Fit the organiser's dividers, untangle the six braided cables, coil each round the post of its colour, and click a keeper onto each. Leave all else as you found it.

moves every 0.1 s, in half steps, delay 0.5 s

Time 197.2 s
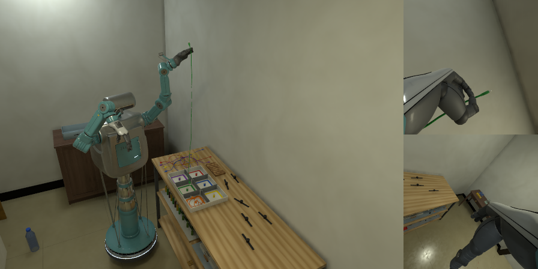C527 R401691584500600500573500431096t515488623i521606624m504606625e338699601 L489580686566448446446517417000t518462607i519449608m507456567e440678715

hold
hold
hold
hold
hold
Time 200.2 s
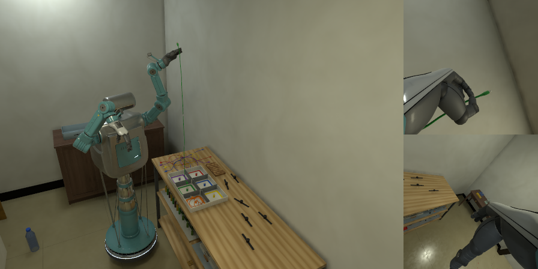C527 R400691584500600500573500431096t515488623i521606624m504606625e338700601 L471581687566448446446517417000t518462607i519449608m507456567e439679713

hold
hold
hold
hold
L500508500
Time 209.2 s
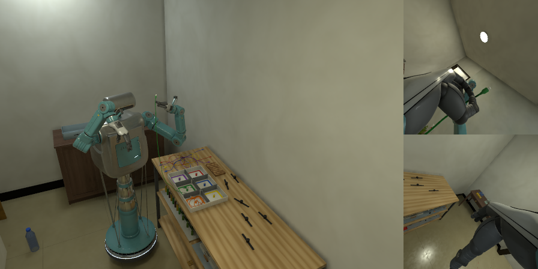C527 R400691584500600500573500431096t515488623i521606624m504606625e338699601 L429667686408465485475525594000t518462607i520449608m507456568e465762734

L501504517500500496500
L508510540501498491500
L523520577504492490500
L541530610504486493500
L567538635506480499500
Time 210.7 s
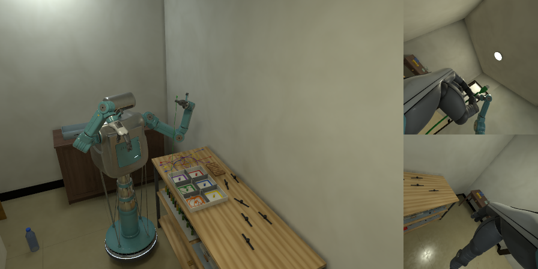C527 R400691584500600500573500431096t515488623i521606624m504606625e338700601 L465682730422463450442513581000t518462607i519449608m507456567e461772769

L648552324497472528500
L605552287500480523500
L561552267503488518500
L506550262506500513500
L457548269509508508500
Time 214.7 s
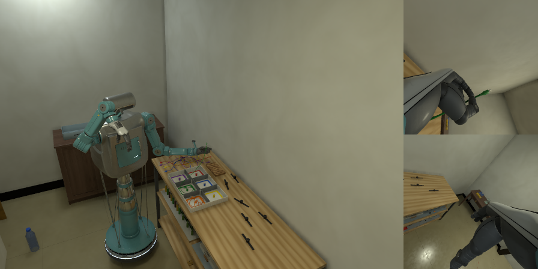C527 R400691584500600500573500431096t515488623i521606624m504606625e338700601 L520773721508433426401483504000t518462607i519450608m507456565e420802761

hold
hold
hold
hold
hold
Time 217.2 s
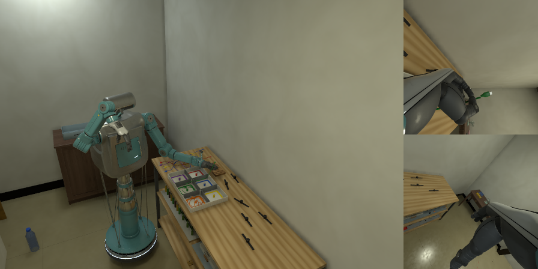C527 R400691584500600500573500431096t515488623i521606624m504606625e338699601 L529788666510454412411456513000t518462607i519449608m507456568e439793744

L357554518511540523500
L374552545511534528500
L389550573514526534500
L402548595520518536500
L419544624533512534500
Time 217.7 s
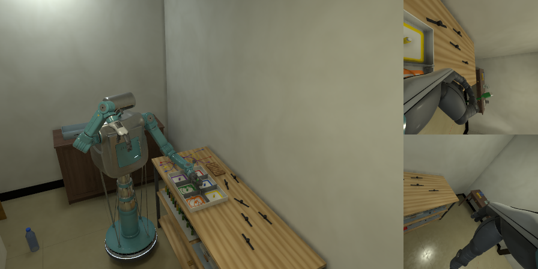C527 R400691584500600500573500431096t515488623i521606624m504606625e338700601 L493801640480468407427442536000t519462607i520450608m507456565e439794750

L440540651545508530500e568390645
L484534678554512515500e573356634
L535528684560518497500
L599522648558526475500
L645518592549532455500
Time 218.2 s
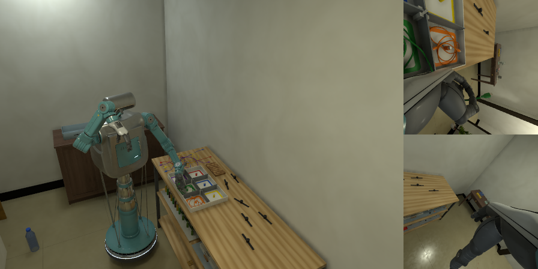C527 R400691584500600500573500431096t515488623i521606624m504606625e338700601 L465813653468472410452422541000t519462607i520450608m507456565e438793770

L648516516531538442500
L617518455518542436500
L563520424507540436500
L514522424497538440500
L477526446496534446500
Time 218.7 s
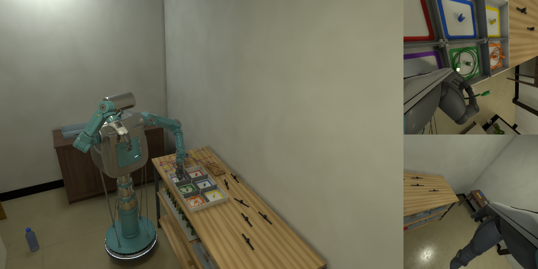C527 R400691584500600500573500431096t515488623i521606624m504606625e338699601 L471824696458519411455411503000t519462607i520450608m507456565e454760798

L462526470499530452500
L460526489504526460500i500504497
L465524500509524466500t499496498i499503498m500500501
L472522504514524469500i500503498m500500502
L480520506518526471500
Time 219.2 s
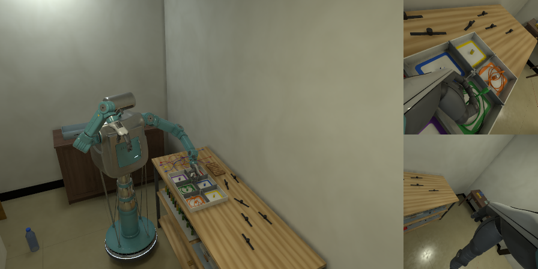C527 R401691583500600500573500431096t515488623i521606624m504606625e338699601 L490830687450551430420441514000t519462607i520450608m507456565e458769784

L491516506520528475500m500500502
L500510504521530478500
L507508500520530479500
L510506495517528480500
L512504491513524482500
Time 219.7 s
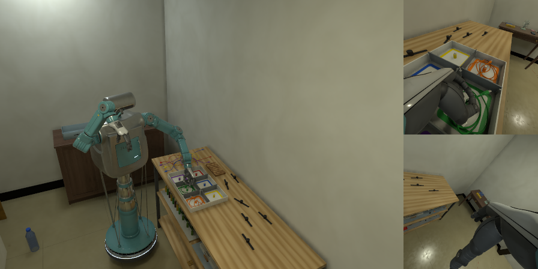C527 R400691584500600500573500431096t515488623i521606624m504606625e338699601 L482837684456571445410470533000t518462607i519449608m507456566e455773783

L515504488509518485500
L514504485505512489500
L514504481501506491500
L513504480497502493500
L511502479493500496500
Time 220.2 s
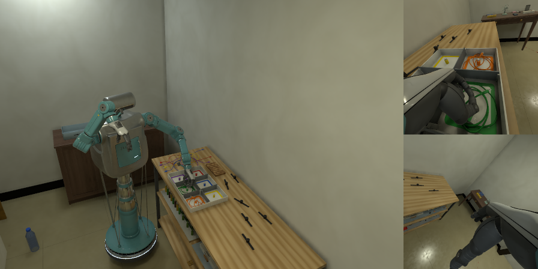C527 R401691584500600500573500431096t515488623i521606624m504606625e338699601 L482841685462588472417482553000t518462607i520449608m507456568e459771778

L510502480489496498500
L510504483487492499500
L507504488486492501500
L504502493486492501500
L501500498
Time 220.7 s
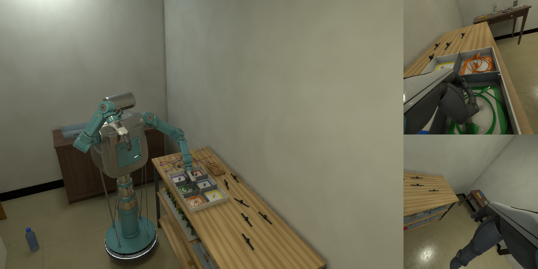C527 R400691584500600500573500431096t515488623i521606624m504606625e338699601 L486842681468592476420488559000t518462607i520449608m507456568e459773773

hold
L500500500500498500500
L500500500
hold
hold
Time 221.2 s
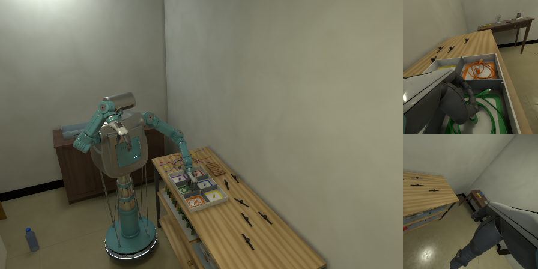C527 R400691584500600500573500431096t515488623i521606624m504606625e338699601 L488842677470589465417494556000t518462607i520449608m507456568e457775773

hold
Lt500497498i500502498m500500501
Lt499500499i499497499m500500503
Lt500504499i499492500m499500506
Lt500505500i499490500
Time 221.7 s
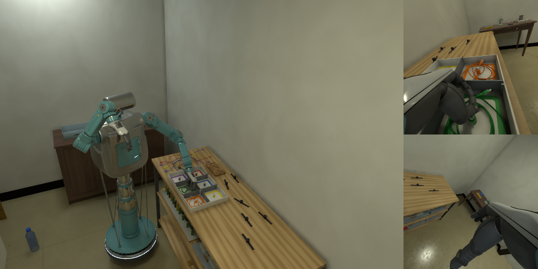C527 R400691584500600500573500431096t515488623i521606624m504606625e338699601 L488842677471588463416495555000t518462607i520449608m507456568e457776773

Lm500500503
hold
Lm500500501
hold
hold
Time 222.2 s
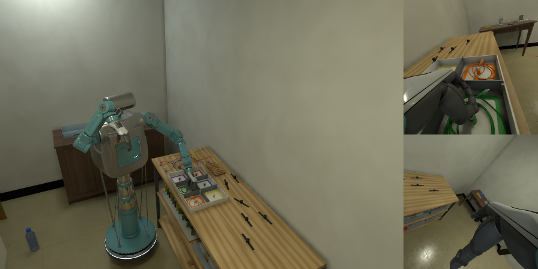C527 R400691584500600500573500431096t515488623i521606624m504606625e338699601 L488842677471588463416495555000t518463606i519446607m507456571e457776773

L500498500
hold
L500498500
L500496500
L499492502
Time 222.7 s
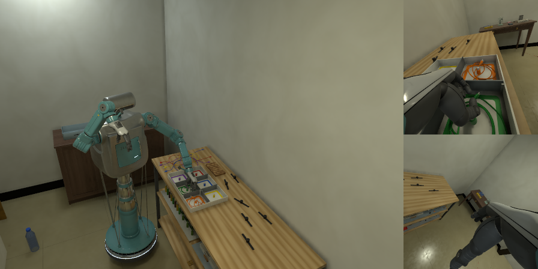C527 R400691584500600500573500431096t515488623i521606624m504606625e338699601 L488842677471588464416495555004t518467607i518439608m506456574e457776773

L498488503t500502500i500499500
L497482505
L496478507
L496476507e509482515
L496472507
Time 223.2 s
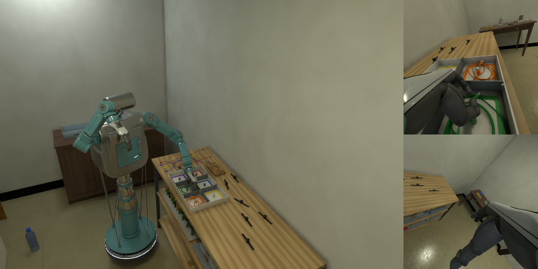C527 R400691584500600500573500431096t515488623i521606624m504606625e338699601 L488842677471588463416495555005t518467607i518438608m506456574e457776773

L498464503
L499460502
L500460500
L500470500
L500484500
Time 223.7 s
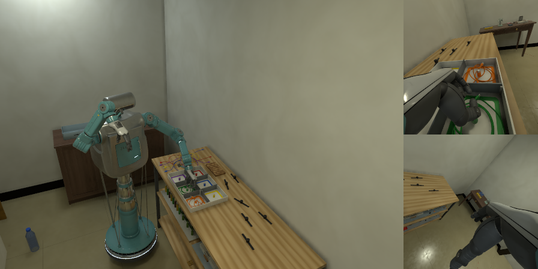C527 R400691584500600500573500431096t515488623i521606624m504606625e338700601 L487837679471588464416495555007t518469607i518438608m506456574e458773776

hold
hold
hold
L510496504498498496500t500498499i500501499
L519488507495496492500t500496498i500503498m500500497
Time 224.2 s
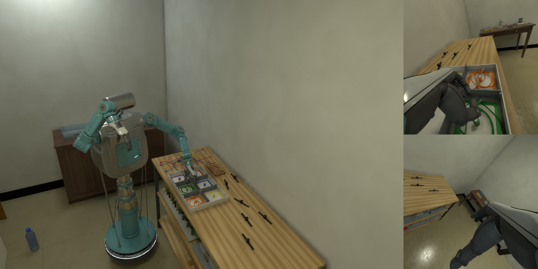C527 R400691584500600500573500431096t515488623i521606624m504606625e338699601 L487828679471588464416495555007t518469607i518438608m506456574e460769779

L538484514488490488500t500499500i500501500m500501500
L556484523483484482500t500498499i500502500m500500499
L571490537481476477500i500502500m500500497
L578498548482470475500t500501501i500500501m500500501
L575514565489466477500m500500502
L568526580496462479500
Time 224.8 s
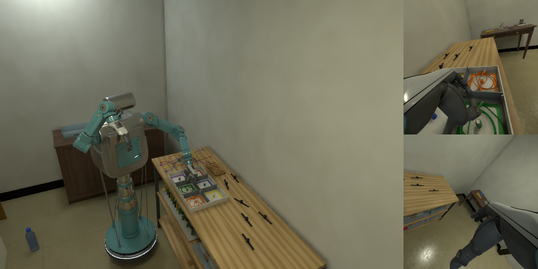C527 R400691584500600500573500431096t515488623i521606624m504606625e338700601 L489826680473589462416498553005t518467606i518439607m506456574e460769780

L559530595506456483500t500501500
L553528605509450485500
L553516612507440488500e442542511
L554500618502430489500e445540501
L554482622494420491500e446544488
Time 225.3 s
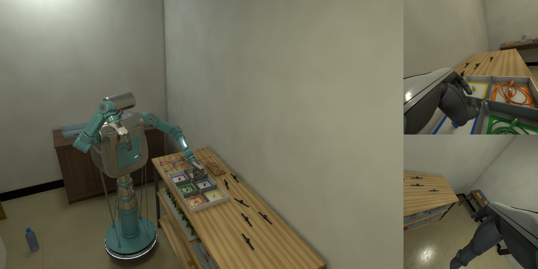C527 R400691584500600500573500431096t515488623i521606624m504606625e338700601 L507825690500585447408521533003t518466606i518440608m506457573e453773787

L548474628483410494500e448548473
L535480639474398500500e456546461
L516492650468390506500e467540451
L490518661467388515500e474534451
L470540663471392520500e485526456
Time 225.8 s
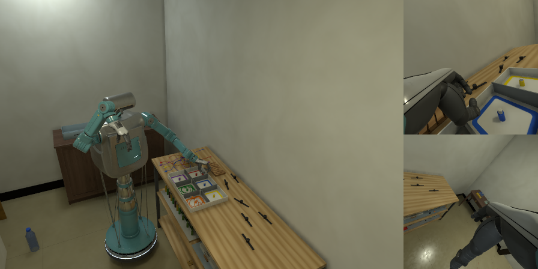C527 R400691584500600500573500431096t515488623i521606624m504606625e338699601 L523829718534585459406532489004t518467606i518439608m506456574e438783791

L459556646478406524500e496516465
L457558619484426523500e505506473
L466548582491448518500e509502482
L479536550497468512500
L489536521499484506500
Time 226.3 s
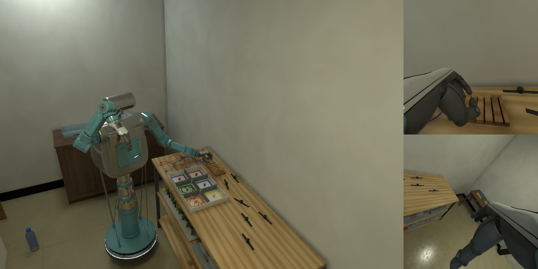C527 R400691584500600500573500431096t515488623i521606624m504606625e338699601 L530826757558580484451518415004t518467606i518439608m506456574e428794783

L497538505
L498534499
L499524497
L501514498
L500506500
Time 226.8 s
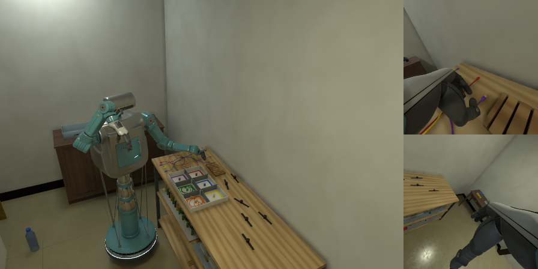C527 R400691584500600500573500431096t515488623i521606624m504606625e338700601 L520839785548588505506503400004t518467606i518439608m506456574e428796777

L500502500
L500502500
hold
hold
hold
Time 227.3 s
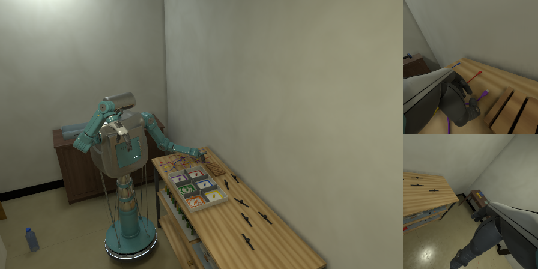C527 R400691584500600500573500431096t515488623i521606624m504606625e338700601 L520846786547588506508502400004t518467606i518439608m506456574e429796775

L500502500
L500508500
L500512500502498501500
L500512500
L500510500500498500500
L500512500
L500512500
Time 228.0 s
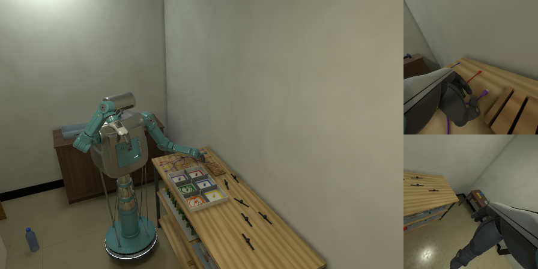C527 R400691584500600500573500431096t515488623i521606624m504606625e338700601 L520847786547588506508502400004t518467606i518439608m506456574e429796775

L500512500
L500510500
L500510500
L499510502
L500510500
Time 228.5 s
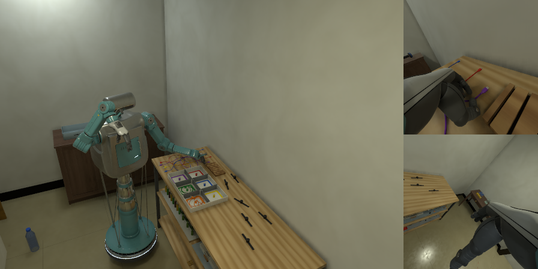C527 R400691584500600500573500431096t515488623i521606624m504606625e338700601 L520849786547588507510503401004t518467606i518439608m506456574e430796774

L500500500
hold
Lt499500501
hold
hold
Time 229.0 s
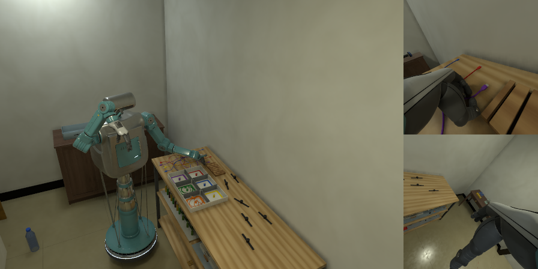C527 R400691584500600500573500431096t515488623i521606624m504606625e338700601 L520852786547588507510503401004t518467606i518439608m506456574e430796773

hold
Lt499498500i500503500
Lt499496500i500505500
Lt500496500i500505500
Lt500497500i501505500
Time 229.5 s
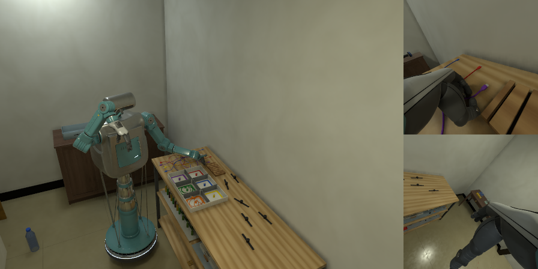C527 R400691584500600500573500431096t515488623i521606624m504606625e338700601 L520852786547588507510503401004t518467606i518439608m506456574e430796773

Li501505499
Lt500498500i501505499
Lt500498500i500505499
L500502500t500497500i500504499
Lt500496500i501504499
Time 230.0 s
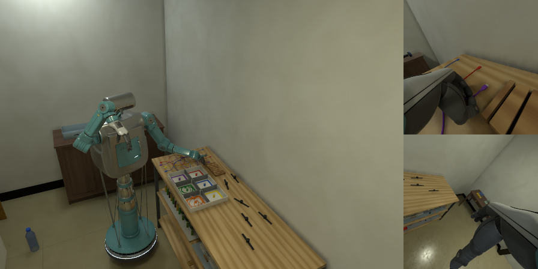C527 R400691584500600500573500431096t515488623i521606624m504606625e338700601 L520852786547588507510503401000t518463606i519444608m506456574e430796773

Lt500499499i500501499
Lt501497498i501504498m500500499
Lt500496497i500505497m500500497
Li501505497
L500504500m500500497
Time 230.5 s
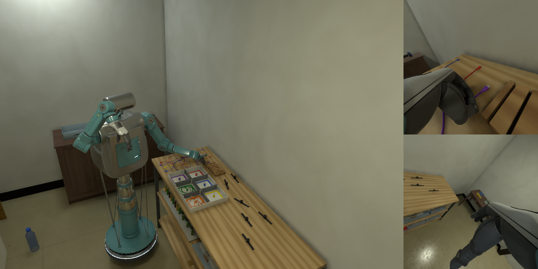C527 R400691584500600500573500431096t515488623i521606624m504606625e338700601 L520852786547588507510503401000t518462607i519449608m506456574e430796773

Lm500500497
Lm500500497
Lm500500497
Lm500500497
Lm500500497
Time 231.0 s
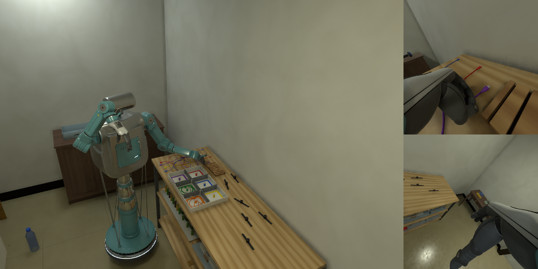C527 R400691584500600500573500431096t515488623i521606624m504606625e338700601 L520852786547588507510503401000t518462606i519449608m506456571e430796773

hold
L500496500501500503500m500499498
L498488499501500506500
L496470500505500496500t500496498i500504498
L490448501510500476500t500497499i500503499m500500501
L480426502515498457500m500501502
L472408504518496448500m500501503
L462394505519492446500e436508528
